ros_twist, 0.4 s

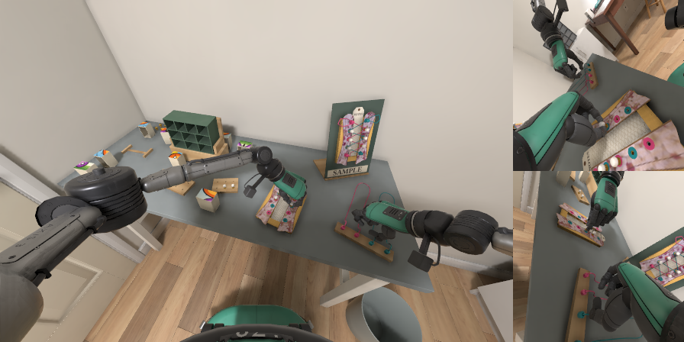R 350 -326 49, 9 -7 -99, 82 57 3, 7, tips 17 31 107, 18 63 107, 6 43 74, -10 40 66, -21 39 59. L 449 -122 40, 15 -16 -98, 47 88 -7, 0, tips 15 -36 124, 16 -58 125, 6 -45 63, -10 -42 56, -22 -42 51. Base. Head 0 41. Camera 121 0 538, 69 0 -72, 0 -100 0

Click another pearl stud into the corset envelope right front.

right_twist: {linear: {x: 0.000, y: 0.000, z: 0.000}, angular: {x: 0.00, y: 0.00, z: 0.00}}
right_gripper: {position: 0.007}
right_thumb: {thumb_x: 0.000, thumb_y: 0.000, thumb_z: 0.000}
right_index: {index_x: 0.000, index_y: 0.000, index_z: 0.000}
right_middle: {middle_x: 0.000, middle_y: 0.000, middle_z: 0.000}
right_ring: {ring_x: 0.000, ring_y: 0.000, ring_z: 0.000}
right_little: {little_x: 0.000, little_y: 0.000, little_z: 0.000}
left_twist: {linear: {x: 0.002, y: 0.002, z: -0.004}, angular: {x: 0.00, y: 0.00, z: 0.00}}
left_gripper: {position: 0.000}
left_thumb: {thumb_x: 0.005, thumb_y: 0.000, thumb_z: -0.001}
left_index: {index_x: 0.000, index_y: 0.000, index_z: 0.000}
left_middle: {middle_x: 0.000, middle_y: 0.000, middle_z: 0.000}
left_ring: {ring_x: 0.001, ring_y: -0.004, ring_z: -0.002}
left_little: {little_x: 0.000, little_y: 0.000, little_z: 0.000}
cmd_vel: {linear: {x: 0.000, y: 0.000}, angular: {z: 0.000}}
head: {pan: 0.00, tilt: 0.00}
